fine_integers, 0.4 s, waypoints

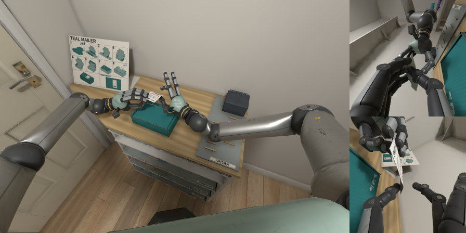R 649 -24 169, 83 56 4, 17 -32 93, 25, tips 0 -25 145, 23 102 130, 0 18 147, -23 101 131. L 608 56 184, -10 -97 20, -4 -20 -98, 0, tips 0 8 145, 23 -1 146, 0 -8 147, -23 -2 146. Base. Head -8 50. Camera 132 -11 609, 63 -9 -77, -14 -99 0
64905,-2366,16930,11918,15023,19139,2497,0,-2468,14514,2303,10226,12955,0,1799,14652,-2303,10120,13051,60772,5597,18409,-800,-19203,23586,0,0,816,14462,2303,-98,14555,0,-764,14679,-2303,-227,14611,0,0,0,-1412,8715

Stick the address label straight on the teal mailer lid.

65033,-2574,16815,10684,15299,18514,2046,0,-1960,14508,2303,10217,12968,0,1845,14640,-2303,10324,12847,60771,5594,18410,-804,-19200,23587,0,0,572,14343,2303,-158,14564,0,-498,14595,-2303,-192,14579,5,-8,3,-1397,8713
